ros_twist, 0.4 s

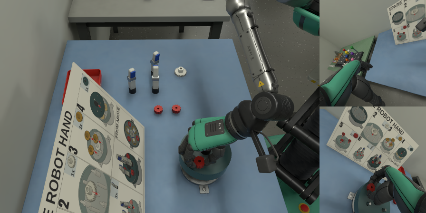R 571 -149 109, -1 0 -100, 70 -72 0, 17, tips 15 31 124, 24 62 125, 6 63 125, -10 40 61, -21 40 54. L 542 178 242, 0 0 -100, -100 0 0, 96, tips 15 12 123, 21 -106 124, 4 -106 125, -12 -107 122, -28 -104 102. Base. Camera 849 8 686, -42 -46 -78, -75 66 2

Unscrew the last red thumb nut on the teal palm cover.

right_twist: {linear: {x: -0.004, y: 0.002, z: 0.000}, angular: {x: 0.01, y: 0.00, z: 2.09}}
right_gripper: {position: 0.002}
right_thumb: {thumb_x: 0.000, thumb_y: 0.000, thumb_z: 0.000}
right_index: {index_x: 0.000, index_y: 0.000, index_z: 0.000}
right_middle: {middle_x: 0.000, middle_y: 0.000, middle_z: 0.000}
right_ring: {ring_x: 0.000, ring_y: 0.002, ring_z: -0.006}
right_little: {little_x: -0.001, little_y: 0.003, little_z: -0.005}
left_twist: {linear: {x: 0.000, y: 0.000, z: 0.000}, angular: {x: 0.00, y: 0.00, z: 0.00}}
left_gripper: {position: 0.096}
left_thumb: {thumb_x: 0.000, thumb_y: 0.000, thumb_z: 0.000}
left_index: {index_x: 0.000, index_y: 0.000, index_z: 0.000}
left_middle: {middle_x: 0.000, middle_y: 0.000, middle_z: 0.000}
left_ring: {ring_x: 0.000, ring_y: 0.000, ring_z: 0.000}
left_little: {little_x: 0.000, little_y: 0.000, little_z: 0.000}
cmd_vel: {linear: {x: 0.000, y: 0.000}, angular: {z: 0.000}}
